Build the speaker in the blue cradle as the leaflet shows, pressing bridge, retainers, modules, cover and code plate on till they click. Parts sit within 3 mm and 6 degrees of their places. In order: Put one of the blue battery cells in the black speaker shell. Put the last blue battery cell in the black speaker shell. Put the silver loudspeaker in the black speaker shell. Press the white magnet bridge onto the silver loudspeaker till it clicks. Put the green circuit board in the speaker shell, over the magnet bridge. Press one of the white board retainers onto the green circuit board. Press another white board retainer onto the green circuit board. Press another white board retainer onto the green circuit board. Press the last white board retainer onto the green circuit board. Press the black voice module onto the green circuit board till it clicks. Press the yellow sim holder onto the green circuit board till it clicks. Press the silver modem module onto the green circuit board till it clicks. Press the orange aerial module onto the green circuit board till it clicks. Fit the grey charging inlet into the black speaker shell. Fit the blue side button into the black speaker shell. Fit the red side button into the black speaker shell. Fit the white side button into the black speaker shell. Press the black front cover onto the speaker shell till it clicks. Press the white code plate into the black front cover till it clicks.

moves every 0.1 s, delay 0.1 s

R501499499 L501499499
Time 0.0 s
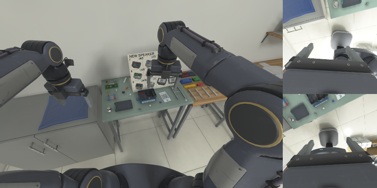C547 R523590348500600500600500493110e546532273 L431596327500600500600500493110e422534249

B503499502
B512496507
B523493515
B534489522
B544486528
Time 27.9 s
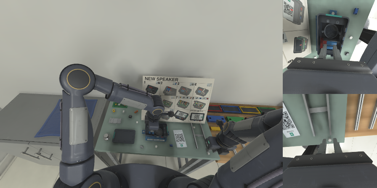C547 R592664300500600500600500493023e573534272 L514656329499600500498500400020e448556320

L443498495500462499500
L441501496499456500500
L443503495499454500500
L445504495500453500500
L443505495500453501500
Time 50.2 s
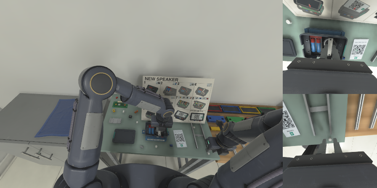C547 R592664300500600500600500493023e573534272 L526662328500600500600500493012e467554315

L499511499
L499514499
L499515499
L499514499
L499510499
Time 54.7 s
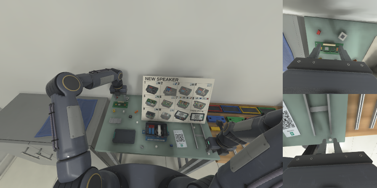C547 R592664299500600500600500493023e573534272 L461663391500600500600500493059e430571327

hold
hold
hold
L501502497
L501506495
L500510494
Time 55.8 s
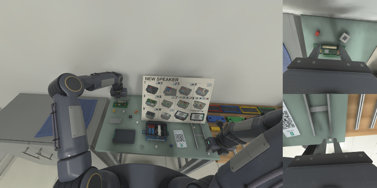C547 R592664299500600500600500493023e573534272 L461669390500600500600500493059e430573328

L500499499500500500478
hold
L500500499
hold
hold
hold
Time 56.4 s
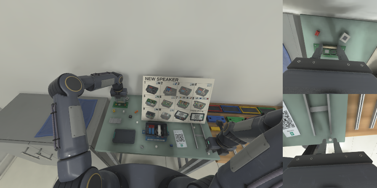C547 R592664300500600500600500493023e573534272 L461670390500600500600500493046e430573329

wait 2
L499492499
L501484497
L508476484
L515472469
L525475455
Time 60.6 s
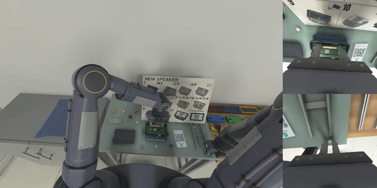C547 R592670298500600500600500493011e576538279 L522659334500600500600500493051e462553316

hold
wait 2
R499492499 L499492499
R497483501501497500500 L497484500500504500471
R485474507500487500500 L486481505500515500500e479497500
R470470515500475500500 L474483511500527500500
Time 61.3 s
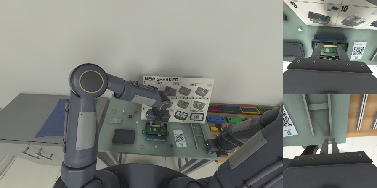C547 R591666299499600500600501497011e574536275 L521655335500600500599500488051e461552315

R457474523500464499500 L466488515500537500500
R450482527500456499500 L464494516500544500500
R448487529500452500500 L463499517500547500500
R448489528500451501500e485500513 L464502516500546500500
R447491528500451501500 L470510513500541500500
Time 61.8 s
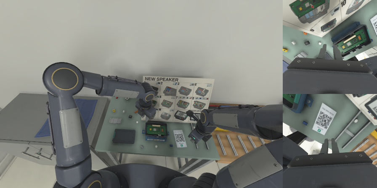C547 R568655313501600500575500566011e568532267 L503651343500600500564500424022e443553316

R447493528500453501500 L478518510501535500500
R450495527500460501500 L489522505501525501500e491516512
R455497525500469501500 L496522500500516501500
R464500520501482501500 L499517499500508500500
R474502513501492501500 L500511499
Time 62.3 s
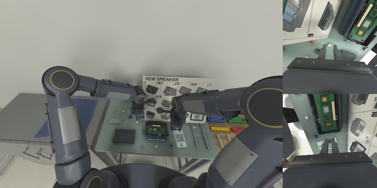C547 R541652327501600500511500599011e558534278 L496661347500600500520500402022e434560321

R483504508 L500506499
R491504504 L500502499
R497503502 L500501499
R499502500
R500501499
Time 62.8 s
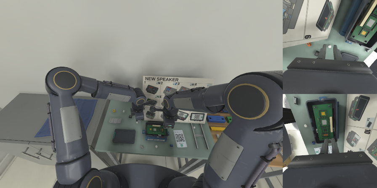C547 R535654331500600500507500600011e553535283 L495664347500600500519500402022e435562322

hold
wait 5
R501500500
hold
hold
hold
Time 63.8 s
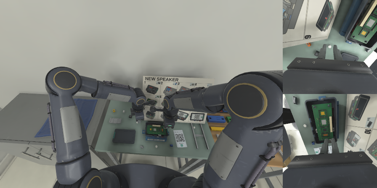C547 R535654331500600500507500600011e553536284 L495664347500600500519500402022e435562322

R500502498
R500505498
R500507498
R500508499
R500507499
R500505499
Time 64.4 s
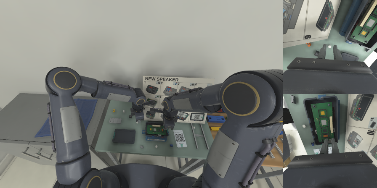C547 R535657331500600500507500600011e552536286 L495664347500600500519500402022e435562322

R500502499
hold
R500501499
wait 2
R500504499 L498502499
R499508499 L497506498
R499511499 L496511498
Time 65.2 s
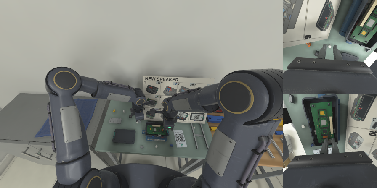C547 R535659331500600500507500600011e552537287 L495664347500600500519500402022e435562323

R499514499 L496513499
L498512499
L499507500
R500509499 L500503500
R500504498
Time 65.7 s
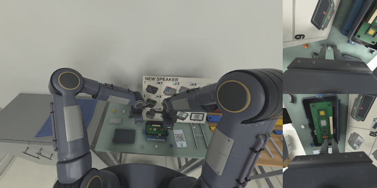C547 R535659332500600500507500600011e551537289 L494670347500600500519500402022e435564325

R500500498
R500496499e497498498
R500495499
hold
L500499499
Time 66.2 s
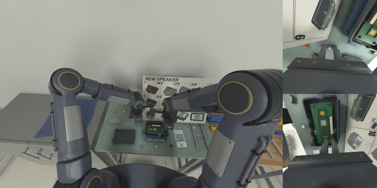C547 R535658331500600500507500600011e551537286 L494670347500600500519500402022e435564324

R501499499
hold
hold
R501501499500501500510 L500500499500500500477
R501502499500501500505
hold
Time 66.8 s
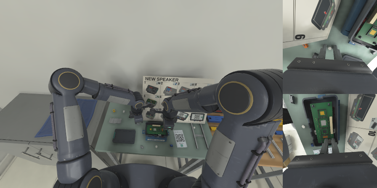C547 R535658331500600500507500600011e551537287 L494670347500600500519500402022e435564324

hold
hold
hold
hold
hold
R500494499 L500492499
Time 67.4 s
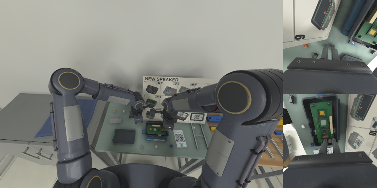C547 R535659331500600500508500600016e551537287 L494670347500600500519500402010e435564324

R503488499500500500507 L501483499500501500500
R516489501 L502469496500504500500
R532493503 L505458491500508500500
R548498505 L515458479500512500500
R558502505 L524466467500514501500e506486488
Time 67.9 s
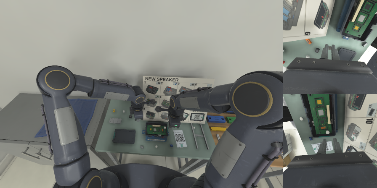C547 R545655332500600500507500600023e556536284 L496656344501600500511500401010e433558319

R561507505 L527482462500512501500
R558510505500499499500 L526496463500509500500
R550511505 L521506470499506500500
R541512504 L514510480499503500500
R530511503 L507510489
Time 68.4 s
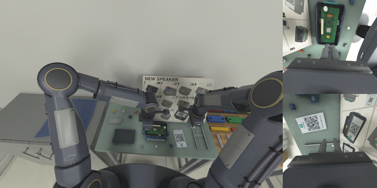C547 R575659335500600500507500600023e570539286 L508651327499600500493500400010e440553316

R521509502 L502509495
R512505501e502504507 L500506498
R507503500e500503505 L499503499
R504502500e501502504 L499501499
R503501499e501501503
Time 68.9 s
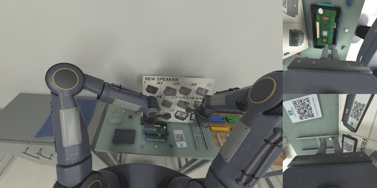C547 R584663336500600500507500600023e574542290 L510654325500600500493500400010e443555318

hold
hold
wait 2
L500502499
L500505499
L499507499
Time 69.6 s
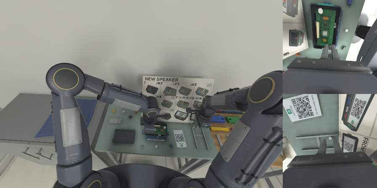C547 R584664336500600500507500600023e574542290 L510655325500600500493500400010e444555318

L499508499
L499507499
L500504500
L500502499
hold
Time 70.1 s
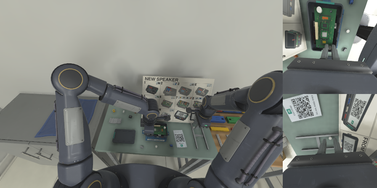C547 R584664336500600500507500600023e574542290 L510659325500600500493500400010e445556320

L499501499
hold
L499502499
L500505499
L500508499
L501511499500500499500
L501514499
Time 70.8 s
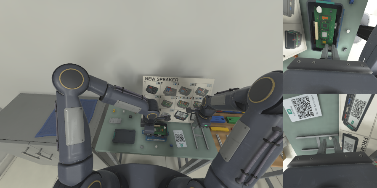C547 R585664336500600500507500600023e574542291 L510659325499600500493500400010e446557320

hold
hold
L500509499
L500504499
L499500499
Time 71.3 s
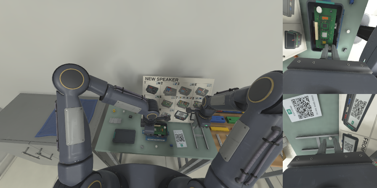C547 R585664337500600500507500600023e574543291 L510659325500600500493500400010e446557320

L499496499
L499495499e497501500
hold
hold
hold
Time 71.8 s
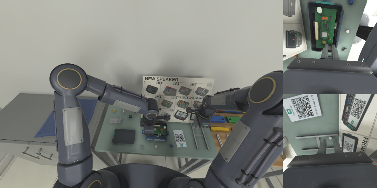C547 R584664336500600500507500600023e574542290 L510658325500600500493500400010e444556320

hold
hold
R499500499
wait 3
L499501499500500500510
L499502499500500500506
hold
L500500499
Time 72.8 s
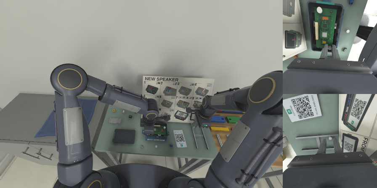C547 R584664336500600500507500600023e574542290 L510659325500600500493500400017e444557320

hold
hold
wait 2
L499493499
L500486498501500500507
R499499499 L505478492
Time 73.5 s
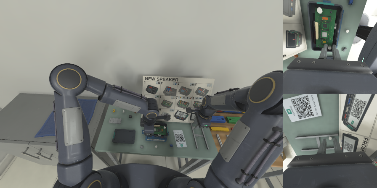C547 R584664336500600500507500600023e574542290 L510657324500600500493500400016e444556319

L511475484
L519484474
L524499468
L521517472
L515527479
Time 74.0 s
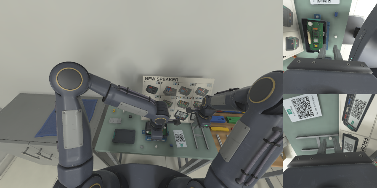C547 R584664336500600500507500600023e574542290 L519651313500600501493501400023e450552316

L509526486
L505520491e515511509
L503515494
L501509496
L500504497
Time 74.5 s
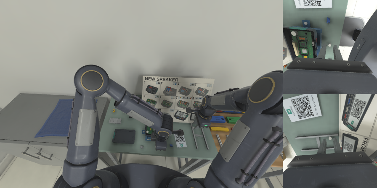C547 R584664336500600500507500600023e574542290 L523663307500600501493501400023e461557320

L500503498
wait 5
L499499500
hold
hold
hold
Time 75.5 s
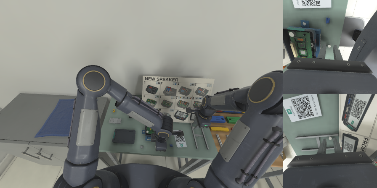C547 R584664336500600500507500600023e574542290 L523664307500600501493501400023e462558320

L497503500
L495506500
L494511500
L495513500
L497511500
L498507499
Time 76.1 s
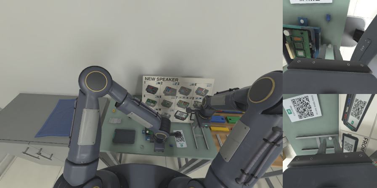C547 R584664336500600500507500600023e574542290 L521668308500600501493501400023e463559321

L499503499
L499500499500500500500
hold
L500500500500500500477
hold
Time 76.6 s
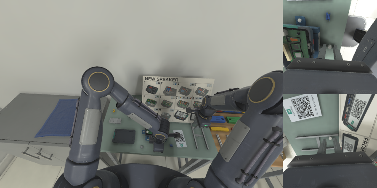C547 R584664336500600500507500600023e574542290 L521670308500600500493500400023e464560322

hold
hold
hold
hold
hold
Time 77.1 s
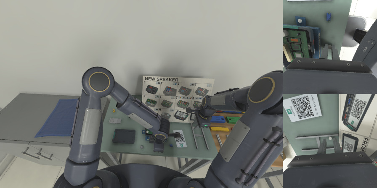C547 R584664336500600500507500600023e574542290 L521670308500600500493500400011e464560322

hold
L499493499
L499485499
L500472501
L503461504
L510459512
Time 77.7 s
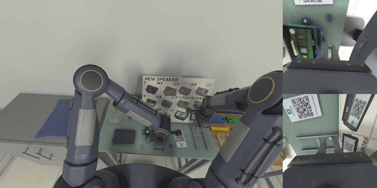C547 R584664336500600500507500600023e574542290 L521662308500600501493501400011e460557320

L518464522
L523479528e506509508
L523496528
L518506523
L512509515
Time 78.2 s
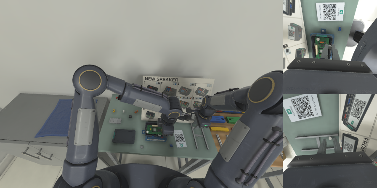C547 R584664336500600500507500600023e574542290 L532650321500600500493500400011e460558320

L505509507
L501508502
L500506500
L500503499
L499501499
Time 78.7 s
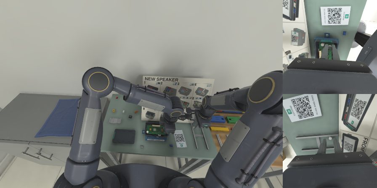C547 R584664336500600500507500600023e574542290 L534655324500600500493500400011e464561323

hold
hold
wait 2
L499501499
L498504499
L498507499
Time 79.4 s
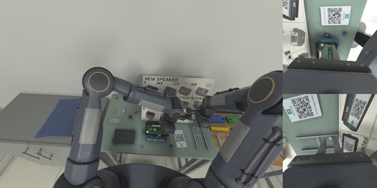C547 R584664336500600500507500600023e574542290 L534655324500600500493500400011e464562323

L499508499
L499507499
L499505499
hold
hold
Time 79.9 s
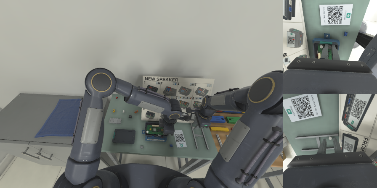C547 R584664336500600500507500600023e574542290 L534659324500600500493500400011e465563324

R501502500 L499505499
R503506500 L498508499
R503511501 L498511499
R502513501 L498514499
R501511500
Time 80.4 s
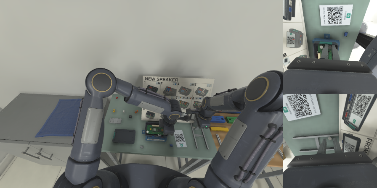C547 R586668337500600500507500600023e575544293 L534659325501600501493501400011e465563324

R500507499
L496509499
L496504499
L498500499
L498497499
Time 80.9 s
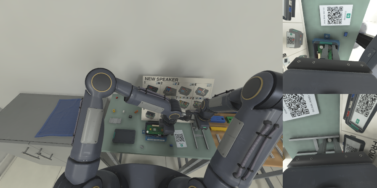C547 R586671337500600500507500600023e575546296 L534659324501600500493500400011e465563324

L498496499
R499499499
hold
hold
R499499499500500500477 L499500499500500500510
L499502499500500500505
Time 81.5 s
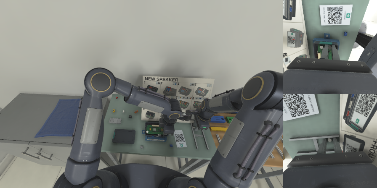C547 R586670337500600500507500600023e575546295 L534658324500600500493500400011e465562323

hold
hold
hold
hold
hold
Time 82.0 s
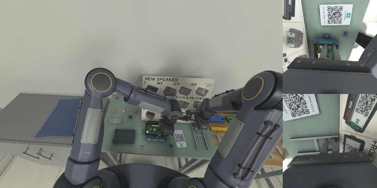C547 R586670337500600500507500600011e575546295 L534659324500600500493500400016e465563323

hold
R499493500 L499493499
R497486499 L497487500500501500511
R487477499 L486483507500502500500
R474473498 L473483516500503500500e470495500
R457475498 L459487524500504500500e459496500
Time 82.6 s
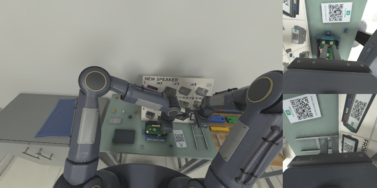C547 R582663337500600500507500600011e573543291 L530654327500600500491500400016e461560323

R443481497500501500500 L450492530500506500500e454497498
R437485497 L445497533500507500500e454499497
R437488497 L446502533500507500500e457503497
R436491497 L448509531500507500500
R435492497 L451515530500507500500
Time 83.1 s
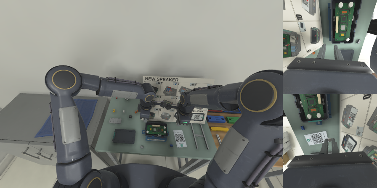C547 R552654336500600500508500600011e562537285 L503652344501600500479500402027e438559321

R437493497e468500502 L459519525500505501500
R440495497e467501503 L468519519501503501500
R448498498e471503504 L477517513
R458500498 L485513509
R468501498 L491509506500500500500
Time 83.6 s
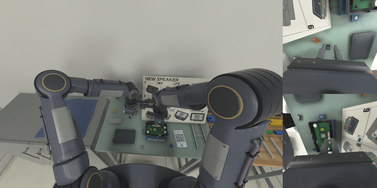C547 R520652335501600500507500600011e545537286 L485661355500600500473500404027e426564322

R478502498 L494505503
R486503498 L497503501
R493503499 L499501500
R497503500 L500500500
R500502500
